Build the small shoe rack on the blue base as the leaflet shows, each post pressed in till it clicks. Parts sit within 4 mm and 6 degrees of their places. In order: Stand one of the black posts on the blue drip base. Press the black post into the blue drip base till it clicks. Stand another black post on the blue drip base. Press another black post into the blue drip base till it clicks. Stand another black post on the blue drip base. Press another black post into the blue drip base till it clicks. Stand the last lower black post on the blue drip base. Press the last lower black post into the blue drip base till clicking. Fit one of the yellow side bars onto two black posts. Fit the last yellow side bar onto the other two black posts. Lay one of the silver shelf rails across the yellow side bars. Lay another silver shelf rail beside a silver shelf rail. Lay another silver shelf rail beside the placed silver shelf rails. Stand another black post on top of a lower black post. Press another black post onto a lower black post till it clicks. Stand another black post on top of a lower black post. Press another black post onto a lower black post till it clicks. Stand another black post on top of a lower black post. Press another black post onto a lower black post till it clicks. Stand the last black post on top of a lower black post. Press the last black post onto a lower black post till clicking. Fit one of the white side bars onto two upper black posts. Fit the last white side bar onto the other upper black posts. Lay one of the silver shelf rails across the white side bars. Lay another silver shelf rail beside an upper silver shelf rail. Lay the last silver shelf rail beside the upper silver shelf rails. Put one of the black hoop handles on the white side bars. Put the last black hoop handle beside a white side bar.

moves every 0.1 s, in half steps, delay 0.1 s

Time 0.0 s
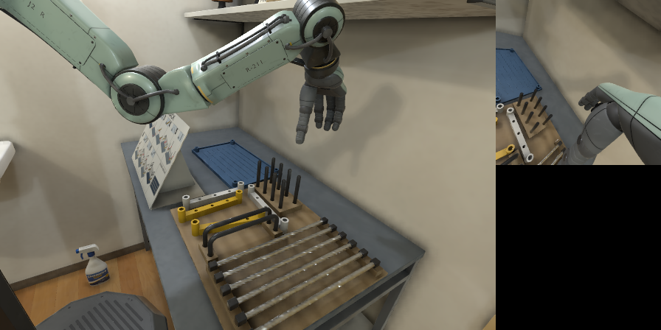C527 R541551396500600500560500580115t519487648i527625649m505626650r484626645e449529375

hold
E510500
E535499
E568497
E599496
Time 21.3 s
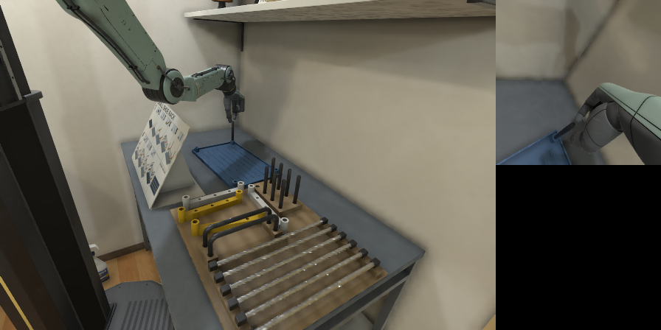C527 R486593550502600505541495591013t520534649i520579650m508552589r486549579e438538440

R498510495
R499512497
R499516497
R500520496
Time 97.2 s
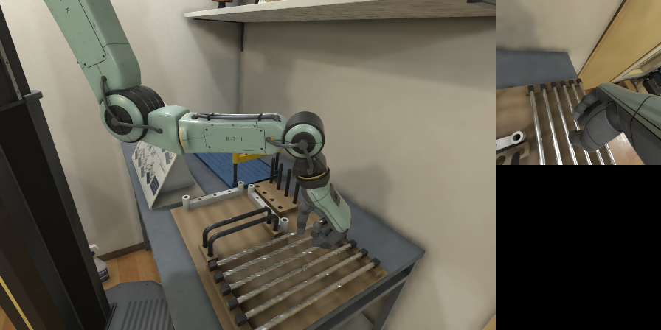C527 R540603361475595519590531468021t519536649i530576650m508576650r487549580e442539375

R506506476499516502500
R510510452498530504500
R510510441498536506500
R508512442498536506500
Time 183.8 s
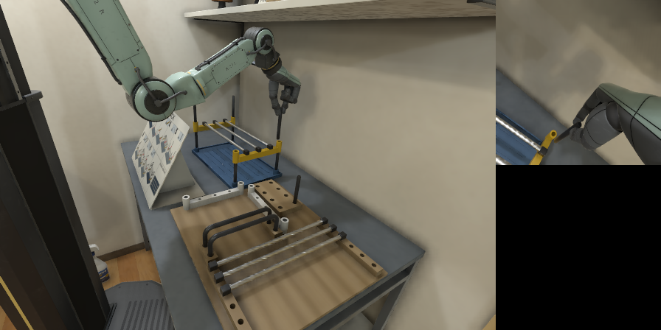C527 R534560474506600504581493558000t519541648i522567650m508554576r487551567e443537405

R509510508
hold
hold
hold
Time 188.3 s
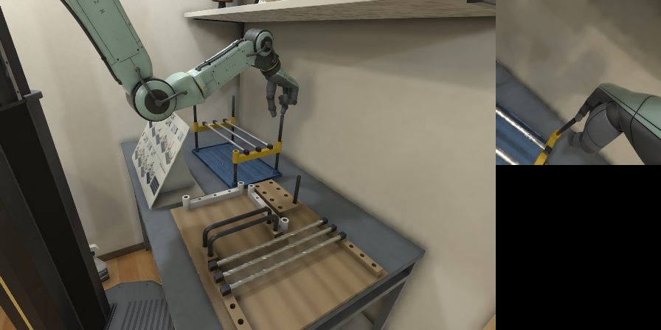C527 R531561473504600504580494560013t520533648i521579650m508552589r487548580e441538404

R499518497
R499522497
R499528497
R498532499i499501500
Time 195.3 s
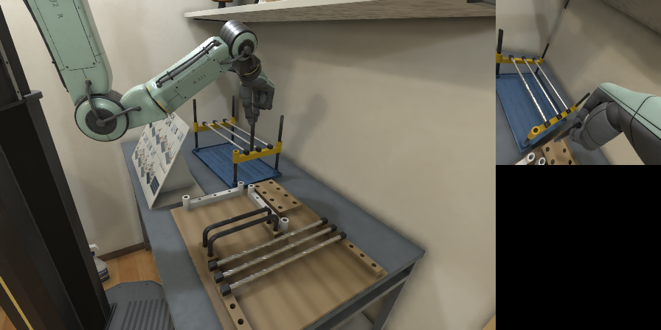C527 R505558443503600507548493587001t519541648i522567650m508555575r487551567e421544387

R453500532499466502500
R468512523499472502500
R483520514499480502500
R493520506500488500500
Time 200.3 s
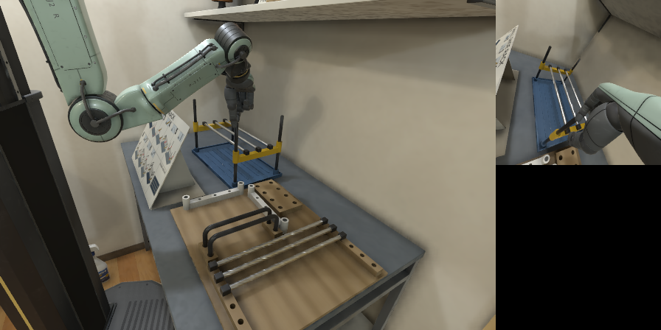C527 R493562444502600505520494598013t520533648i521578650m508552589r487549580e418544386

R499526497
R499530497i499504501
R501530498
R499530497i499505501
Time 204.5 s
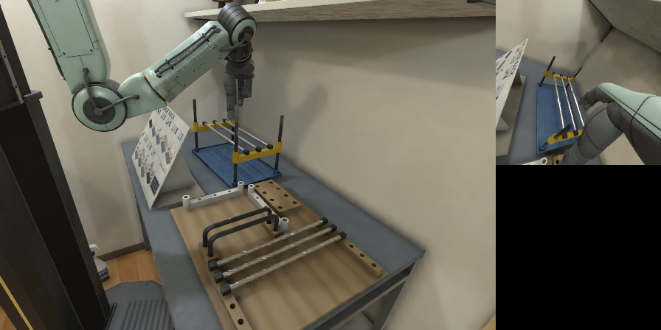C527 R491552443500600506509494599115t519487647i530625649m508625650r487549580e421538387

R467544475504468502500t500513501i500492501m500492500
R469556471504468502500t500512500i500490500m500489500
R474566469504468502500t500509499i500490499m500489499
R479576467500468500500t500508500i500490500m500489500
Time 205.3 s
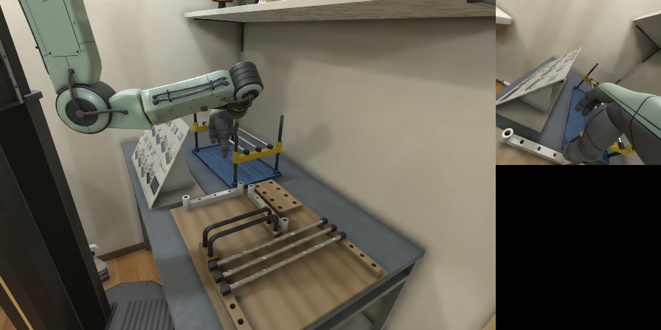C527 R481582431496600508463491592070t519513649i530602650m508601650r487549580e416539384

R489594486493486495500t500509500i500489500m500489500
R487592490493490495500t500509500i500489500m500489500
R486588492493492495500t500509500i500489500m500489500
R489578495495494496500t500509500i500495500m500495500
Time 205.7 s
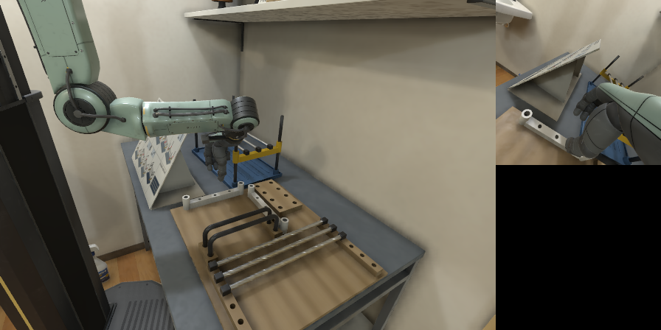C527 R478603428498600504454496589045t519524649i530588650m508587650r487549580e414539384

R494564498495498496500t500503500i500495500m500495500
R496546498t500504500m500498500
R497530501498498499500t500502499m500497499
R500514500t501508498i500495499m500496499r500500497
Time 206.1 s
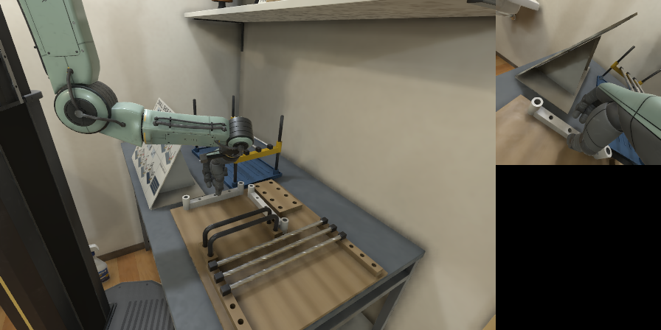C527 R477617427499600500452499587032t519530649i530581650m508581650r487549580e415539384

Rt500502500i500499500m500499500r500499500
Rt500499501i500501500m500501501r500500501
Rr500500502
R500500500
R500506500
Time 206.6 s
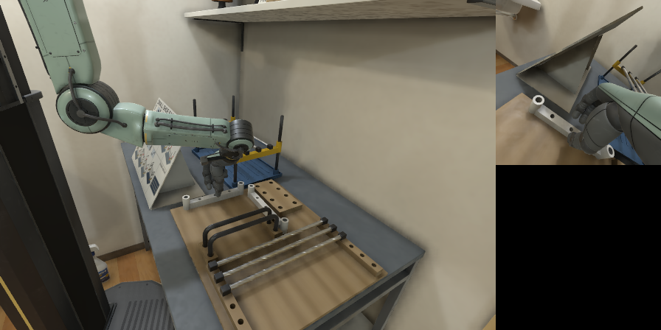C527 R477617427499600500451500587030t520532649i530581650m508581650r487548580e415539384

R500510500
R501510498499502497500
R501510498
R500510500500500500500
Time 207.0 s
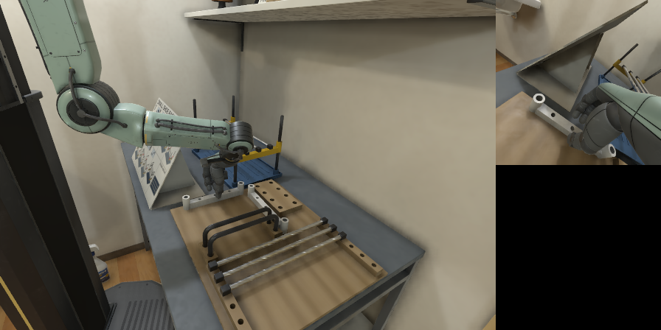C527 R477619427500600500452500588031t520531649i530581650m508581650r487549580e415539384

R500512500
R500512500
R500510500
R500510500
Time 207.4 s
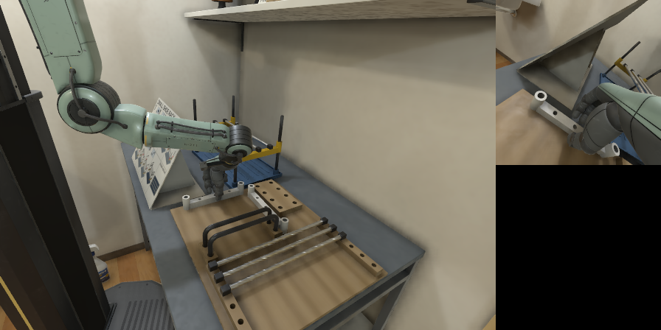C527 R477621427500600500452500588031t520531649i530581650m508581650r487549580e416539384

R500510500
R500510500
hold
hold
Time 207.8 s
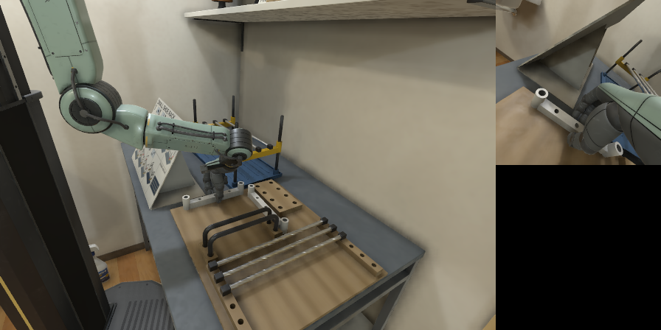C527 R477624427500600500452500588031t520531649i530581650m508581650r487549580e417539385

hold
hold
Rt500504500i500498500m500497500
Rt500507500i500495500m500494500
hold
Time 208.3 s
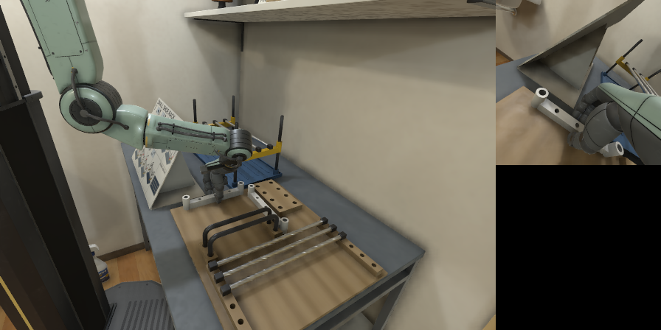C527 R477624427500600500452500588028t520533649i530580650m508580650r487549580e417539385

Rt500506500i500495500m500494500
Rt500505500i500495500m500494500
Rt500500499i500495500m500499500
Rt500500499i500497500
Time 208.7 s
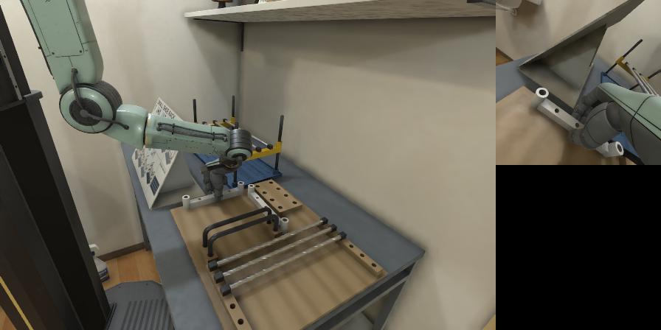C527 R477624427500600500452500588017t520538650i530575650m508574651r487549580e417539385

Rt500509498i500498499m500495498r500500499
Rt501518496i499496498m500492497r500500496
Rt502523493i499492497m499489496
R500496500r500500496
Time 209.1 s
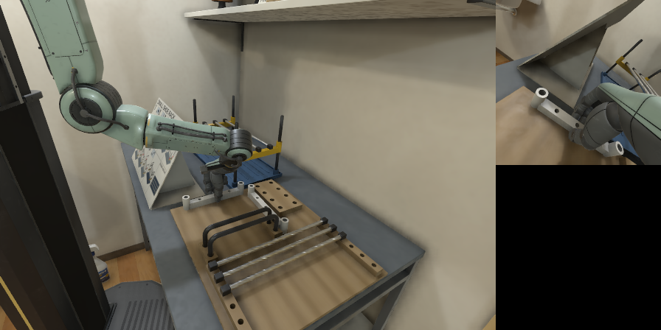C527 R477624427500600500452500588015t520539649i530574650m508574650r487549577e417539385

R500486500i499491497m499489495r500500497
R500472500502502501500r500500497
R501460498506504502500r500500497
R502448496509504504500r500501497
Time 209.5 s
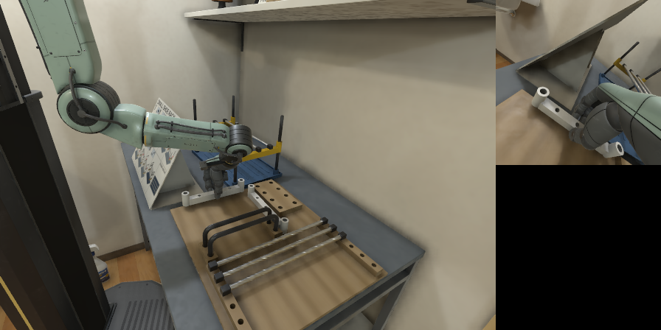C527 R477619427500600501453499588014t520540649i531574650m508573650r487549573e416539384

R506430496515508506500
R511414496518510508500r500501497
R517406496520510509500
R525402498520510509500r500501497
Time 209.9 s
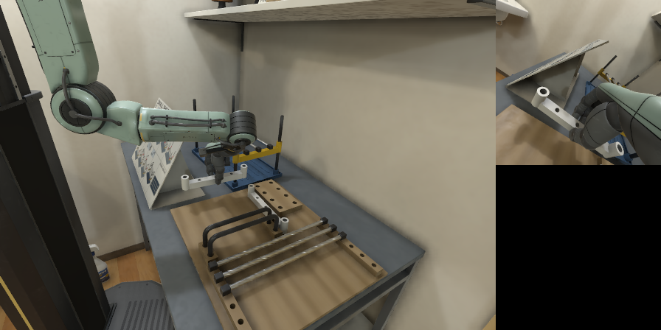C527 R479603426496599513459486590014t520540649i531574650m508573650r487550570e414539384

R532400501520510509500
R539402506520512509500
R545406513519510511500
R550412522518510510500
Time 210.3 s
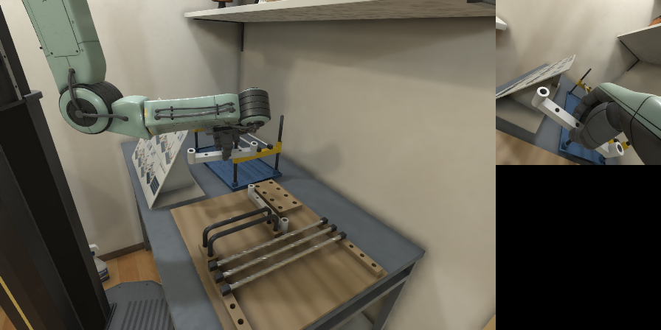C527 R486581427492596528467471590014t520540649i531574650m508573650r487551568e418539383

R555418533518510508500
R557424544517508505500
R557432555515508505500
R553442564513506506500
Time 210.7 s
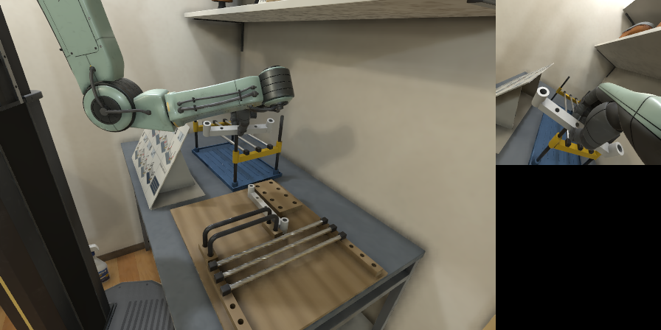C527 R499561438489590542476457587014t520540649i531574650m508573650r487551568e433537384

R548452575513506506500
R544458585512506503500
R537466590510504502500
R528474597508504501500
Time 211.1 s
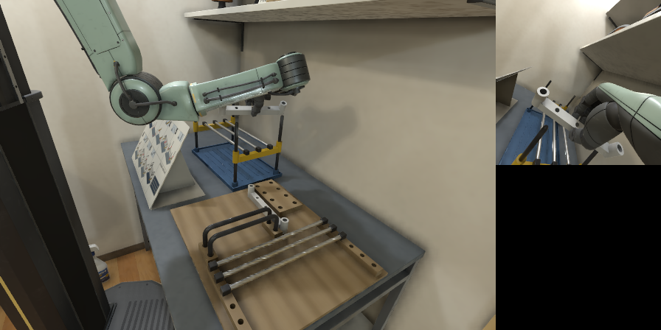C527 R508552453487587548480450584014t520540649i531574650m508573650r487551568e441534387

R517482601
R505488603503502499500
R496494605
R487498605501500498500
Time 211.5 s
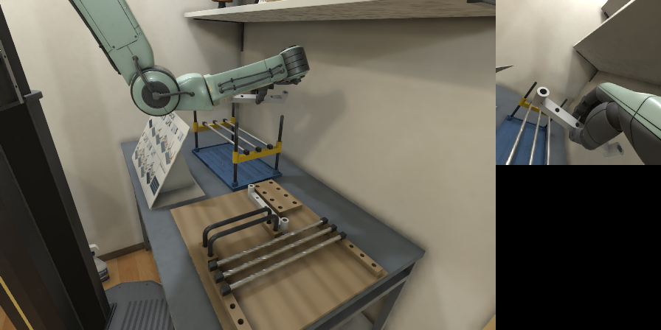C527 R511549476487585551481448583014t520540649i531574650m508573650r487551568e448531395

R477502603497498497500
R467506601495496496500
R458508597493496495500
R450510594492494494500
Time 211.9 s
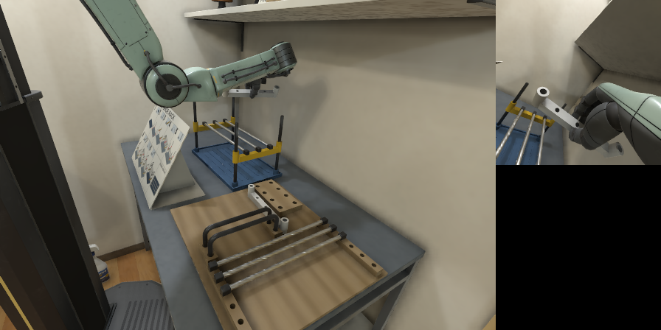C527 R505549498487587548478451584014t520540649i531574650m508573650r487551568e450529404

R443512591490492493500
R434514587486490492500
R429514583484490491500
R425516576482488490500
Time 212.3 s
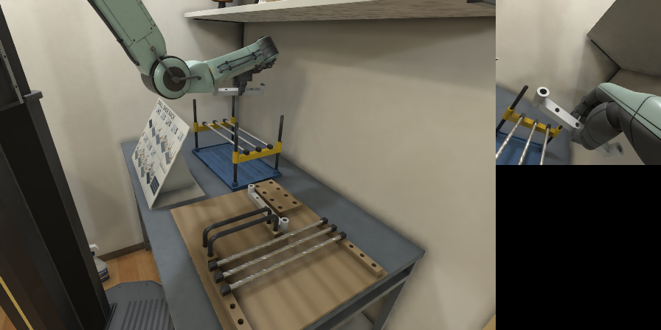C527 R492552518488592538470460587014t520540649i531574650m508573650r487551568e449526414

R419516571479486489500
R417516566474484489500
R422514558472484488500
R433512549474484489500
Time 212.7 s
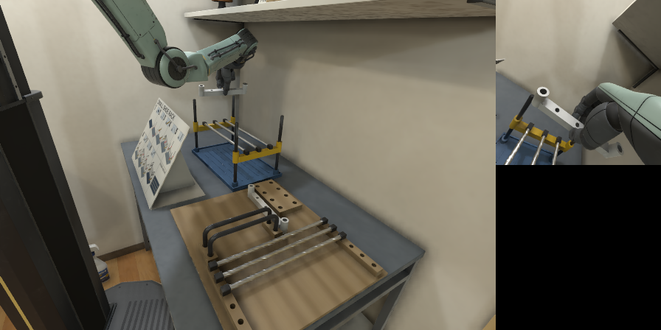C527 R473556534494598517457482588014t520540649i531574650m508573650r487551568e445521431

R453510538476484490500
R474508526480486491500
R489504515487492494500
R499502508493494495500
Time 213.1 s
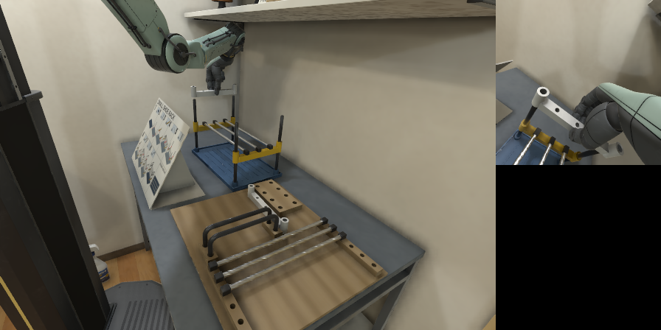C527 R466558539499600502448498585014t520540649i531574650m508573650r487551568e444515440

hold
R500500500500500500500
hold
hold
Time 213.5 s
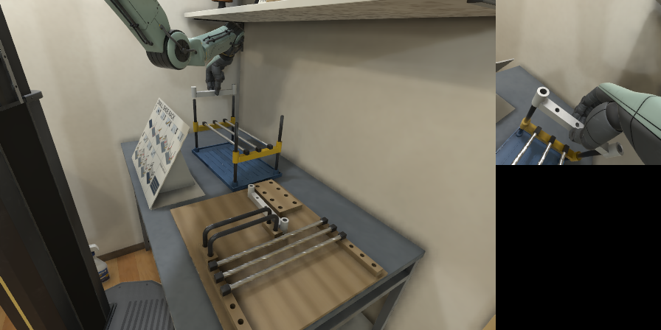C527 R466559540500600500446500584014t520540649i531574650m508573650r487551568e444513443

R501500498502498501500
R501502498503496503500
hold
R500500500
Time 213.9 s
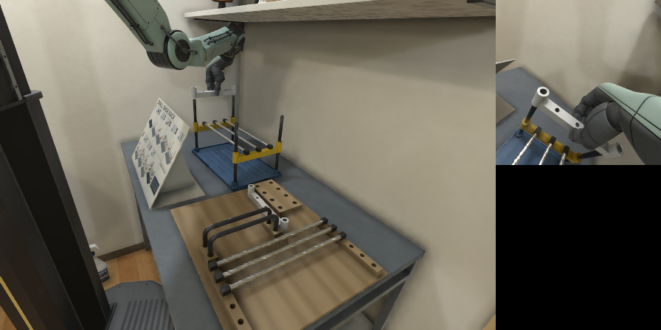C527 R466559540499600501445498584014t520540649i531574650m508573650r487551568e445513443

R500502500
R498506499
R498508499
R500508500
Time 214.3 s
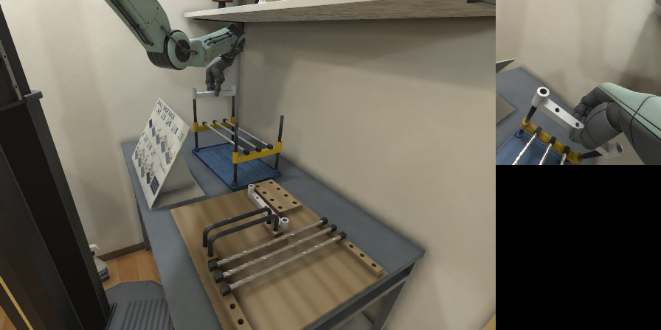C527 R466560540499600501445498584014t520540649i531574650m508573650r487551568e445513442

R501508498
R501508498
hold
hold
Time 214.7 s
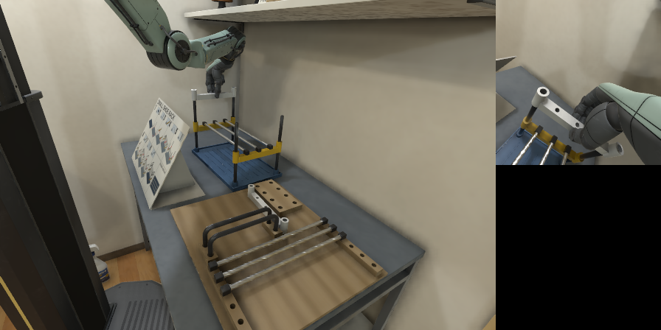C527 R466562540499600501445498584014t520540649i531574650m508573650r487551568e445513442

hold
R500504500
R500508500
R500510500
R500510500
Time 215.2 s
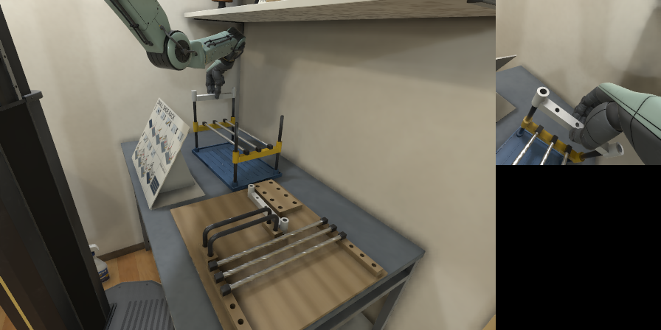C527 R466563540499600501445498584014t520540649i531574650m508573650r487551568e445513442

R500510500
R500508500t501515496i499492498m500491497r500501500
R500506500t500505499i500497499m500497499
Rt500499500i500501500m500501500r500499500
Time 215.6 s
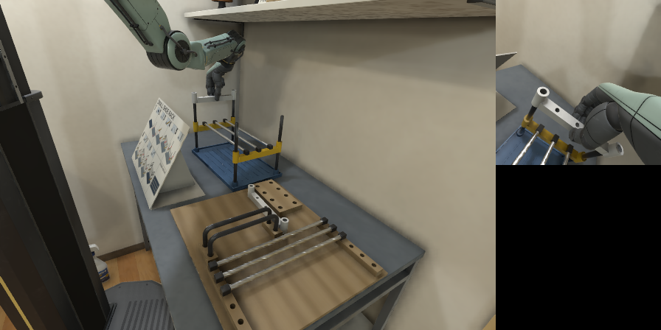C527 R466565540499600501445498584015t520540649i531574650m508573650r487551568e445513442

Rr500499500
Ri500501500m500501500
Rt500500499i500501500m500501500
Rt500498500i500503500m500503500
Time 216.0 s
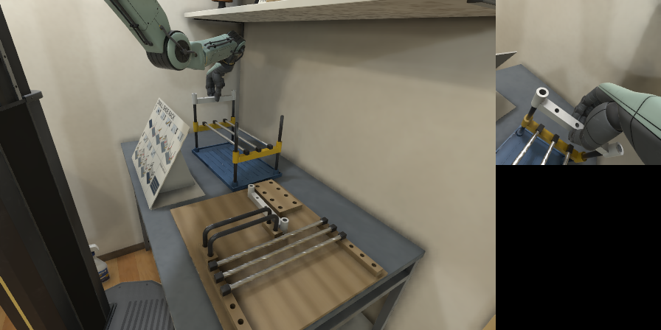C527 R466565540499600501445498584018t520538649i531575650m508575651r487550568e445513442

Rt500493500i500507500m500507499r500499503
Rt500491500i500507500m500507499r500499506
Rt500494500i500504500r500498509
Rm500501500r500499507
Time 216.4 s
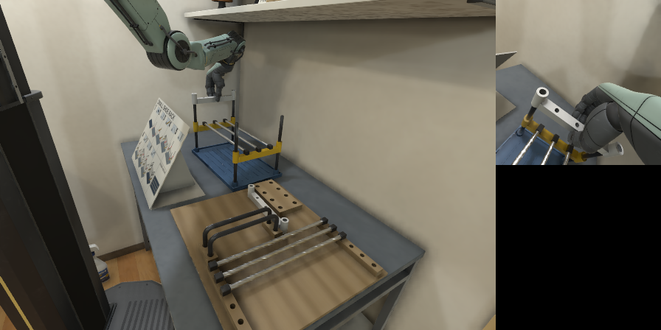C527 R466565540499600501445498584032t520531649i531582650m508582650r487549572e445513442

Rr500500506
R498496499r500500503
R498486499r500500502
R499476497
